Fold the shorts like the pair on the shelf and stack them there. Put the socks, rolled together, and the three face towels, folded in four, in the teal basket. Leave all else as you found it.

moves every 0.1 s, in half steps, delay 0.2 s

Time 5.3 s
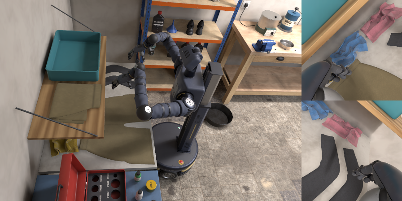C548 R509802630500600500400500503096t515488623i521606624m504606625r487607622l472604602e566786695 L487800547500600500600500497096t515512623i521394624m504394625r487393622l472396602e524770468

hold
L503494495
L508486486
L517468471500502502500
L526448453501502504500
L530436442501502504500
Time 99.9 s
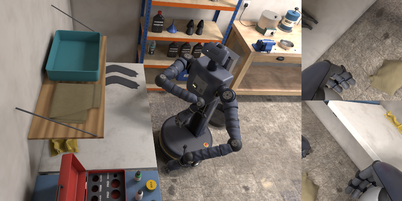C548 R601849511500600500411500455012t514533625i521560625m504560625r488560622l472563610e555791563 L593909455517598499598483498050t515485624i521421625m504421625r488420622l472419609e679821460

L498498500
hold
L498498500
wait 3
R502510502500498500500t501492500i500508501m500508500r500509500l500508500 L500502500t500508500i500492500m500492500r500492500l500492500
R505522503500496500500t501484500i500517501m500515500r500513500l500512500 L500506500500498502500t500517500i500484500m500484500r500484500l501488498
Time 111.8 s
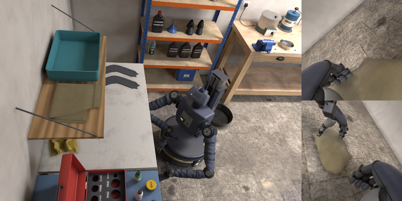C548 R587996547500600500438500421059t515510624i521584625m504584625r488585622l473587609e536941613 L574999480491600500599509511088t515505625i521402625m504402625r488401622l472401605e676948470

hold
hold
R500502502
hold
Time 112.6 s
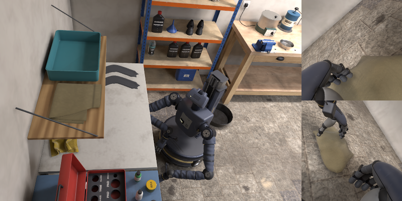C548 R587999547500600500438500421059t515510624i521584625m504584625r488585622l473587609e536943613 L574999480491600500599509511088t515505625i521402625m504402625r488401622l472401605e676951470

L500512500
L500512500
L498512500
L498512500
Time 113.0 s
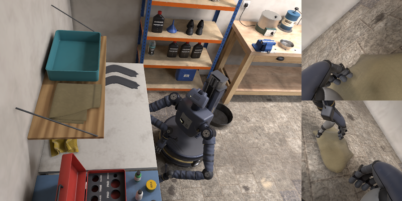C548 R587999547500600500438500421059t515510624i521584625m504584625r488585622l473587609e536943613 L574999480491600500599509511088t515505625i521402625m504402625r488401622l472401605e676952470

L500512500
L500510500
L500510500
L500512500
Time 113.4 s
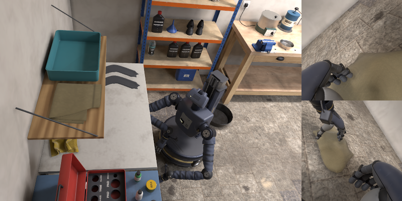C548 R587999547500600500438500421059t515510624i521584625m504584625r488585622l473587609e536943613 L574999480491600500599509511088t515505625i521402625m504402625r488401622l472401605e675953471

L500512500
L498512500
L498512500
L500512500498498500500
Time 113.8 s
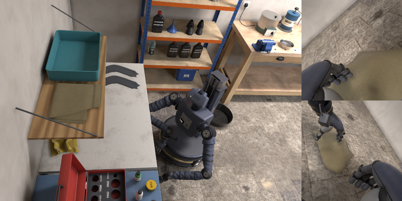C548 R587999547500600500438500421059t515510624i521584625m504584625r488585622l473587609e536943613 L574999480491600500599509511088t515505625i521402625m504402625r488401622l472401605e674954472

L500512500
L500512500
L498510498
L500510500
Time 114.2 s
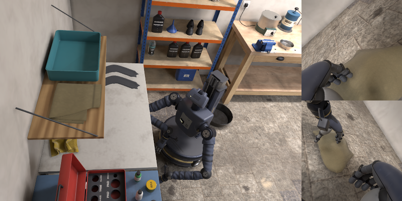C548 R587999547500600500438500421059t515510624i521584625m504584625r488585622l473587609e536943613 L574999480491600499599509512088t515505625i521402625m504402625r488401622l472401605e674956474

L500512500
L500512500
L498512500
L500512500
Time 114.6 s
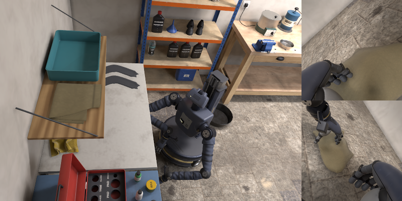C548 R587999547500600500438500421059t515510624i521584625m504584625r488585622l473587609e536943613 L574999480491600499599509512088t515505625i521402625m504402625r488401622l472401605e673957474

L500512500
L500512500
L498510500
L498510500
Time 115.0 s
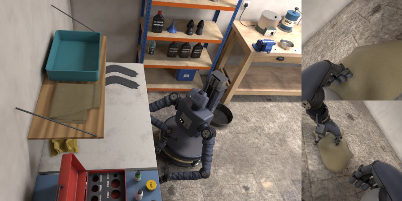C548 R587999547500600500438500421059t515510624i521584625m504584625r488585622l473587609e536943613 L574999480491600499599509512088t515505625i521402625m504402625r488401622l472401605e672958475

L500512500
L500512498500500498500
L500512498
L500510500
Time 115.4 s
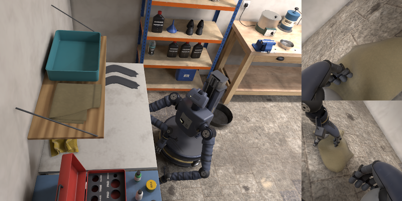C548 R587999547500600500438500421059t515510624i521584625m504584625r488585622l473587609e536943613 L574999480491600499599509512088t515505625i521402625m504402625r488401622l472401605e671959476

L500514502
L498512500
L500510500
hold
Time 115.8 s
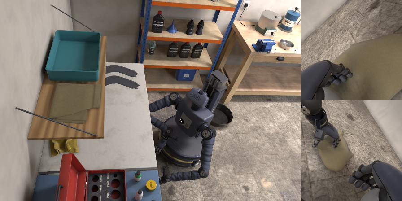C548 R587999547500600500438500421059t515510624i521584625m504584625r488585622l473587609e536943613 L573999480491600499599509512088t515505625i521402625m504402625r488401622l472401605e670960477

hold
Li500501500r500501499
L500502500
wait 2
L500502500
L500506500
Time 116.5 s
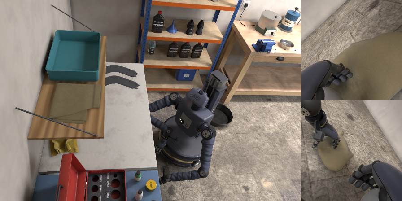C548 R587999547500600500438500421059t515510624i521584625m504584625r488585622l473587609e536943613 L573999480491600499599509512088t515505625i521402625m504402625r488401621l472401605e670960478

L500508500r500500501
L500508500
L500506500
L500506500
L500506500
